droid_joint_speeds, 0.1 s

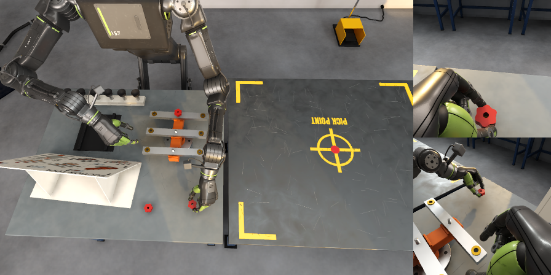R joints 60 36 -71 108 67 -49 50, 442 30 173, -28 49 -82, 88 48 -1, 29, tips 15 16 124, 15 77 125, 6 44 74, -10 40 66, -21 39 60. L joints 34 23 -15 64 37 -46 36, 662 262 39, 24 -53 -82, -91 -42 0, 15, tips 15 -25 124, 15 -67 125, 6 -44 67, -10 -40 59, -21 -40 54. Torso joints 415. Base. Camera 845 345 965, -45 -4 -89, -5 100 -3

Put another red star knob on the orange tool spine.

[0.00, 0.00, 0.00, 0.00, 0.00, 0.00, 0.00, 0.70, 0.000, 0.000, 0.000, 0.000, 0.000, 0.000, 0.000, 0.000, 0.000, 0.000, 0.000, 0.000, 0.000, 0.000, 0.000, -0.11, 0.22, 0.07, 0.72, 0.11, -0.52, 0.14, 1.00, 0.000, 0.000, 0.000, 0.000, 0.000, 0.000, 0.000, 0.000, 0.000, 0.000, 0.000, 0.000, 0.000, 0.000, 0.000, 0.000, 0.000, 0.000, 0.00]
